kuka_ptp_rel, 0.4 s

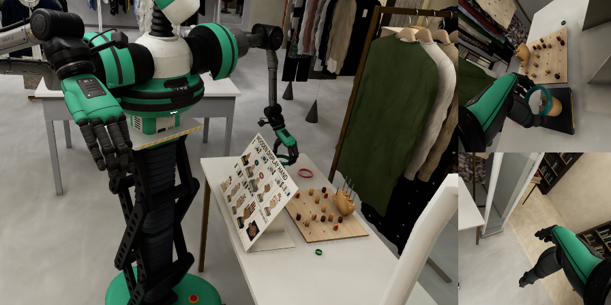R joints 47 102 -21 114 97 -76 20, 391 -412 604, 0 0 -100, 100 0 0, 96, tips 15 -12 123, 21 106 124, 4 106 125, -13 107 122, -28 104 102. L joints 5 101 -90 93 79 32 15, 137 579 128, -2 1 -100, -100 -3 2, 70, tips 16 -7 125, 21 -91 125, 4 -91 125, -13 -84 122, -28 -86 109. Torso joints 454. Base. Camera 909 -697 937, -57 67 -48, 72 69 10

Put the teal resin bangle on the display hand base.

R: PTP_REL {A1 -0.10, A2 -0.16, A3 0.17, A4 -0.01, A5 -0.12, A6 -0.13, A7 0.07}
L: PTP_REL {A1 -0.18, A2 -5.64, A3 -0.20, A4 -5.53, A5 0.35, A6 0.34, A7 -0.31}
L: GRIP(54.8)
